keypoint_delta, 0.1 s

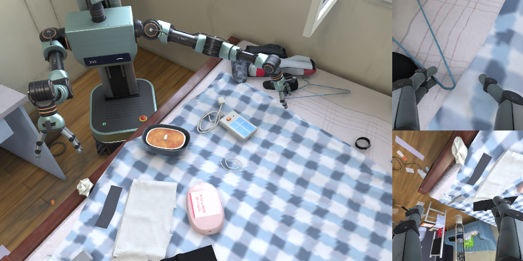R -519 1012 719, 9 87 -49, 98 0 18, 126, tips 0 -75 146, 12 74 147, -12 74 147. L 458 1269 1225, 45 88 -16, -28 -3 -96, 78, tips 0 49 146, 12 -46 147, -12 -46 146. Camera 1309, -1 78 63, 100 1 0

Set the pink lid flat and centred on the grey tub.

R500500500 L499499503500496491503501499t500500501i500500500m500500500
